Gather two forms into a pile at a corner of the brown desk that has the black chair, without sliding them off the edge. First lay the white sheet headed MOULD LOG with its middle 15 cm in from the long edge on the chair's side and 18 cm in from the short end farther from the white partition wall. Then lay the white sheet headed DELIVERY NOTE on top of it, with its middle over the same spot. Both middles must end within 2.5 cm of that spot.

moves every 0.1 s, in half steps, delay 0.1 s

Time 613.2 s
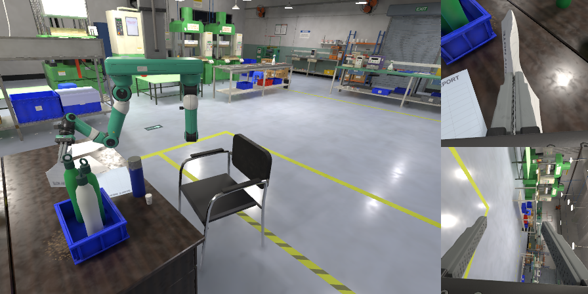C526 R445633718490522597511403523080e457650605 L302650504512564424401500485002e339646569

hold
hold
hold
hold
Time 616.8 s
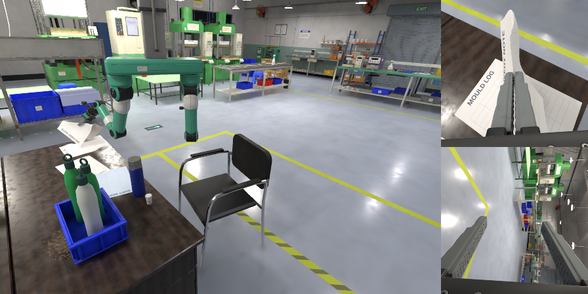C526 R445633718490522597511403523080e457650605 L253655637425564515520500598002e340644595

L502596499
L500590497
L500586497
L502582499
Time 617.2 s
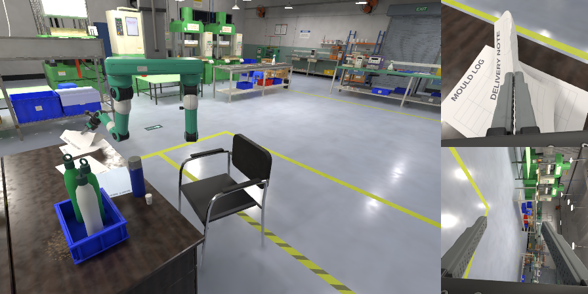C526 R445633718490522597511403523080e457650605 L253671637425564516521500598002e345647591

L502572499
L502548499
L500524500500502500495
hold
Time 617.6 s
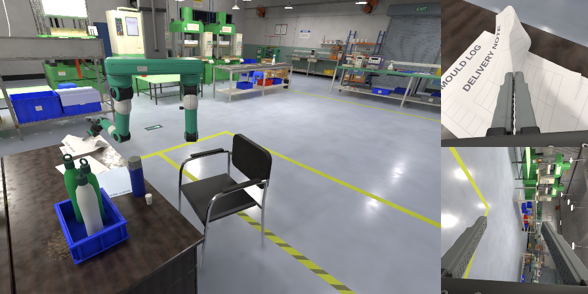C526 R445633718490522597511403523080e457650605 L253681637425564516521500598002e347647590

hold
hold
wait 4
L500508500500500500511
L500518500500500500528
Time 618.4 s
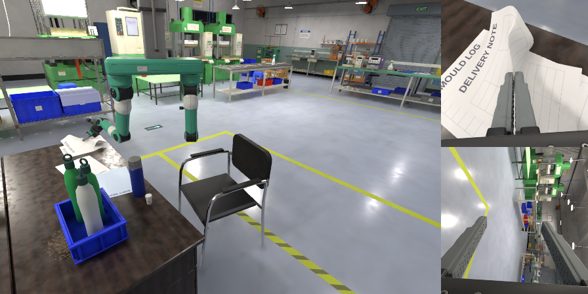C526 R445633718490522597511403523080e457650605 L253681637425564516521500598002e347647590

L500524500
L502526499500500500520
L500524500
L502526499500500500504
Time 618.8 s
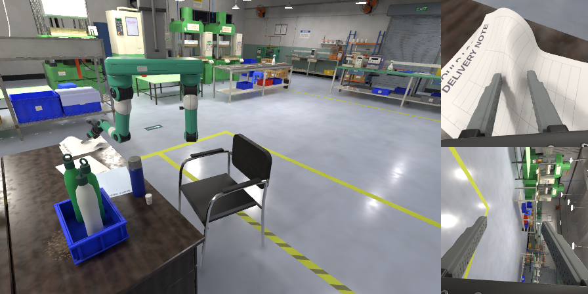C526 R445633718490522597511403523080e457650605 L253685637425564516521500598038e347647590

L500524500
L500522500
L500518500
L500514500500500500508
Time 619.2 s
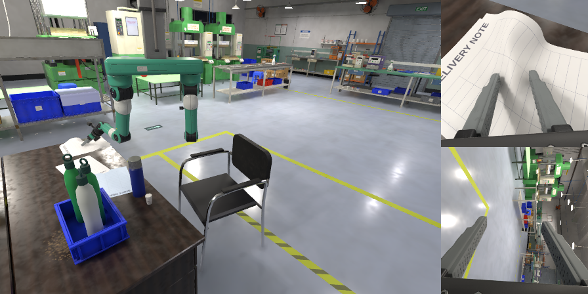C526 R445633718490522597511403523080e457650605 L253689637425564516521500598042e347647590

L500510500
L500506500500500500504
hold
L500496500
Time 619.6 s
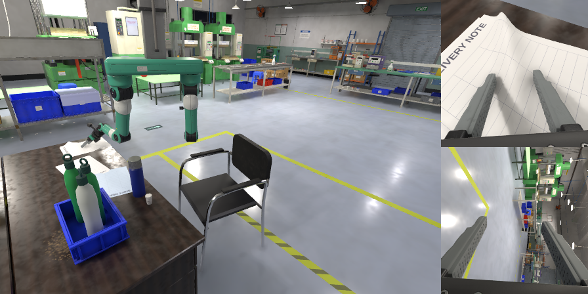C526 R445633718490522597511403523080e457650605 L253691637425564516521500598054e347647590

L500482500
L500466500500500500508
L502444499
L504426499500498500506
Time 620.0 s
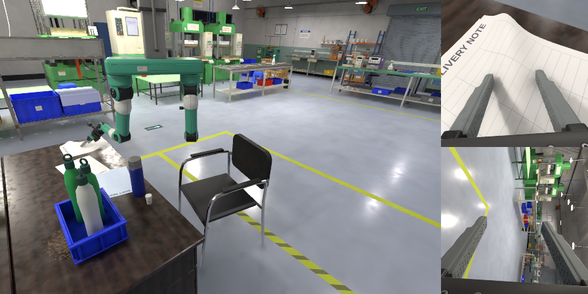C526 R445633718490522597511403523080e457650605 L253687637425564516521500598062e347647590

L519410495
L535402493500500500504
L550400488
L558400487500500500505
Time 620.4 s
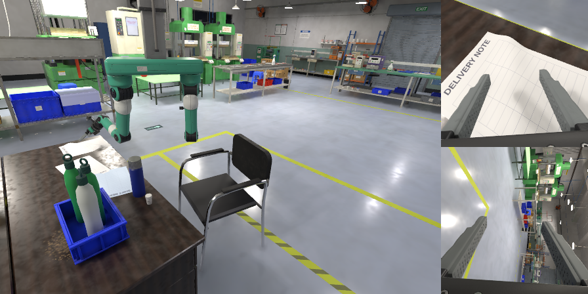C526 R445633718490522597511403523080e457650605 L257671636425564516521500598072e349648589

L561402487
L563406486499498498503
L556416486
L545428489
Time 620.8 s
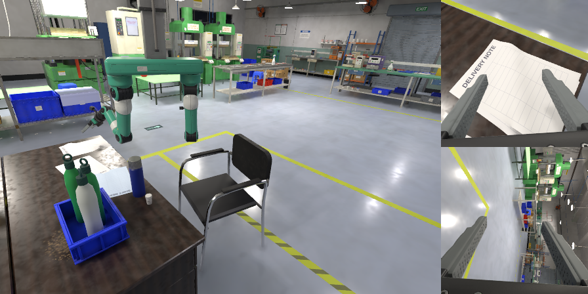C526 R445633718490522597511403523080e457650605 L268654634425564516521500598080e350648590

L528454493500500500500
hold
hold
L500500500
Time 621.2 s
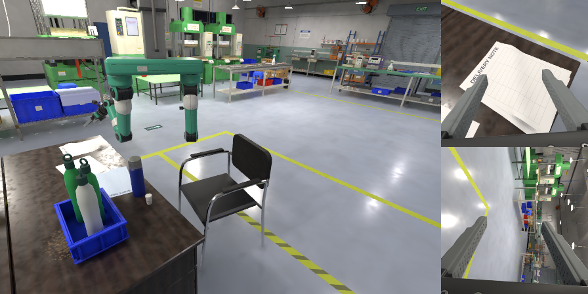C526 R445633718490522597511403523080e457650605 L272647633425564516521500598080e349647592

hold
hold
hold
hold
hold
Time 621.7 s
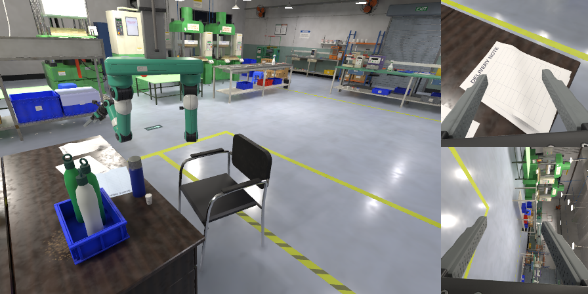C526 R445633718490522597511403523080e457650605 L272647633425564516521500598080e349647592

hold
hold
hold
hold
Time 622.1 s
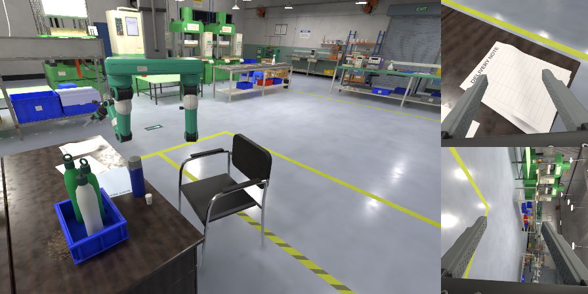C526 R445633718490522597511403523080e457650605 L272647633425564516521500598080e349647592

hold
hold
hold
hold
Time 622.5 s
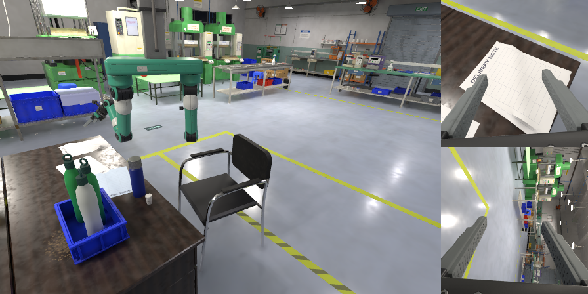C526 R445633718490522597511403523080e457650605 L272647633425564516521500598080e349647592

hold
hold
hold
